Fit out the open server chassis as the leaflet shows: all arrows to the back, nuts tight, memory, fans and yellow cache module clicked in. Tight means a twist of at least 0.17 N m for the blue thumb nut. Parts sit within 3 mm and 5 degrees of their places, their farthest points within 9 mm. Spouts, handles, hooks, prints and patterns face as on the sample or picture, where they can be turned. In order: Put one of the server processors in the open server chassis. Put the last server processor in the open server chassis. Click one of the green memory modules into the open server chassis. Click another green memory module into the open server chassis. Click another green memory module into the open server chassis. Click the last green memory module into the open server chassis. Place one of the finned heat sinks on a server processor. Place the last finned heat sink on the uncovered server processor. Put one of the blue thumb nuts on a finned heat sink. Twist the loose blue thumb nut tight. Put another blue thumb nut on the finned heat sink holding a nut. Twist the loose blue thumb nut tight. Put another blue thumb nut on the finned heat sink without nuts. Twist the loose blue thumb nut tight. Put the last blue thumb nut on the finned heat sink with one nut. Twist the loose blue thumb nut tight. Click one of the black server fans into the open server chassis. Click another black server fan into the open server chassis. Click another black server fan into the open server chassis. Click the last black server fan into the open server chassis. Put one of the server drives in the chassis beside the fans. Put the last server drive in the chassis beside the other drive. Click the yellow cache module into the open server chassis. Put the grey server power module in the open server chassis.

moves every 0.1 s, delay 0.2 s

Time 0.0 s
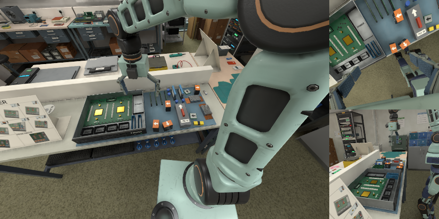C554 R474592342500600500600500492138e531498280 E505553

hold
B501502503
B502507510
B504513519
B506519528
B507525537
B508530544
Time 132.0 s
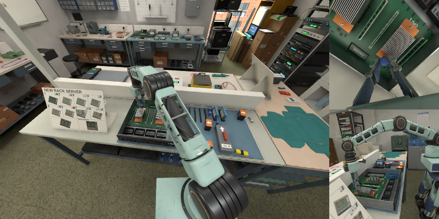C547 R457651406500600499432499427023e496555332 E499547

R500500500501504500510
R500500500501504500509
hold
hold
hold
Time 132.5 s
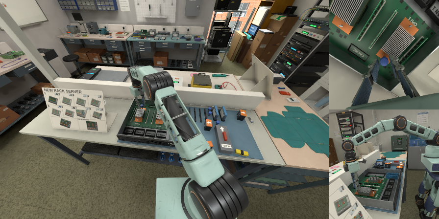C547 R457651406500600500430500429032e496555332 E499547

hold
R500493500
R502486499500499500500
R509481498500497500500
R518480496499494500506
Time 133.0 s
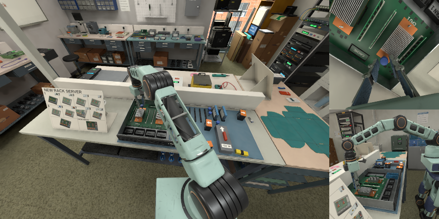C547 R457649406500600500429500430032e496554331 E499547

R528483493499488500500
R537488490500483500500
R540492489500481500500e529470493
R542495490500481500500e530475494
R542498490499481500500e528479494
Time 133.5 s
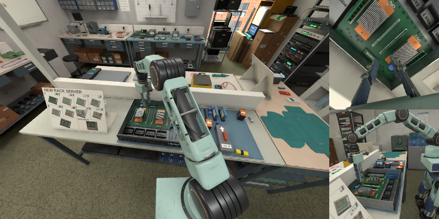C547 R470640402500600500445500416038e503541328 E499547

R541498489499481500500e527481494
R541499490500481499500
R541500490500481499500
R541500490499481500500
R541499490499481500500
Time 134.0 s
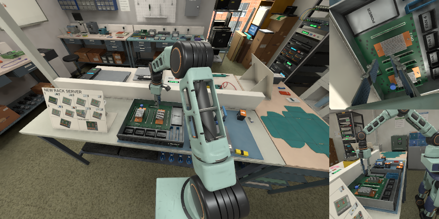C547 R492639396500600500479500402038e519529324 E499547

R542500490499481500500
R541500489499481500500
R542500489500481499500
R542500490500481499500
R541499490500481500500e527494492
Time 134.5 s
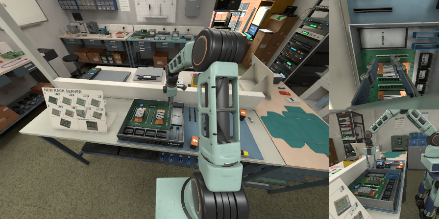C547 R515639390499600500515500401038e532522319 E499547

R542500490499481500500
R541500489499481500500
R540500489500481500500
R541500490500481500500
R542500490500481499500
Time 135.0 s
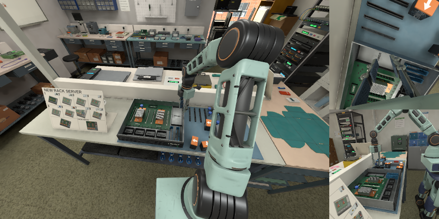C547 R537639384499600500549500413038e546518314 E499547

R542500489499481499500
R541499490499481500500
R541500490500481500500e525501490
R542501489500481500500
R542501489500481500500
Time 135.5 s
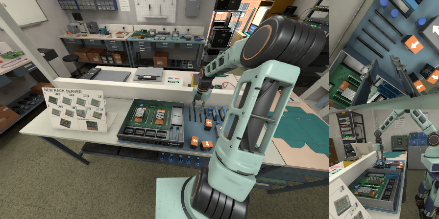C547 R560639378500600500576500435038e557517308 E499547

R541501490500481500500
R541502490500481499500
R541504490500481499500
R540507490499482500500
R538511490499484500500
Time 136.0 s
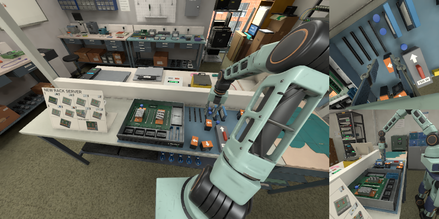C547 R582639372500600501594501467038e570518302 E499547

R532515492500489499500
R523517494501495499500
R513515497e512509501
R506511499
R501506500
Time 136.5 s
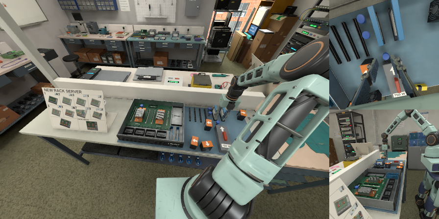C547 R599647368500600500599500487038e580523300 E499547

hold
hold
hold
R500504500
R500509500
R500514500
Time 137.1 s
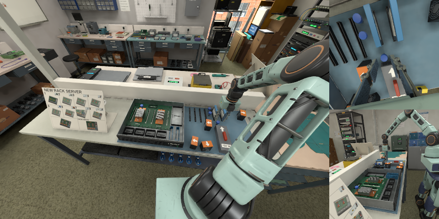C547 R599649368500600501599500486038e582525301 E499547

R500516500
R500513500499500500500
R501508500
R500504500
R500502500
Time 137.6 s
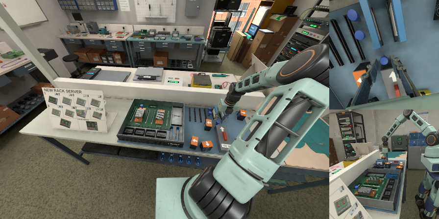C547 R599655368500600500599500486038e584528304 E499547

hold
R500500500500500500474
hold
hold
hold
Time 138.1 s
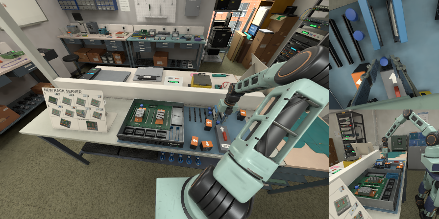C547 R600656368500600500599500486036e584529304 E499547

hold
hold
R500499500
R500494500
R499486500500499500500
